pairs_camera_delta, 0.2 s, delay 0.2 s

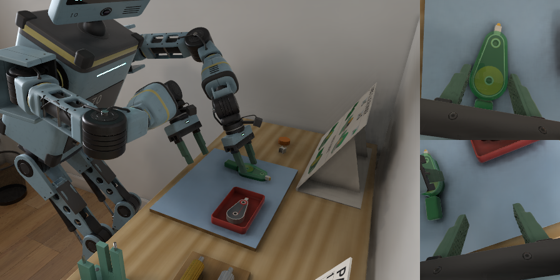R -40 47 1042, 44 90 8, -59 35 -73, 66. L 126 83 1101, 35 91 20, -60 39 -70, 55. Base. Camera 1419, 2 -89 -46

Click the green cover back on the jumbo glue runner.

R: position x=+0 y=+0 z=+0 | L: position x=+0 y=+0 z=+0 grip=+21 | base forward=+0 left=+0 turn_left=+0.0
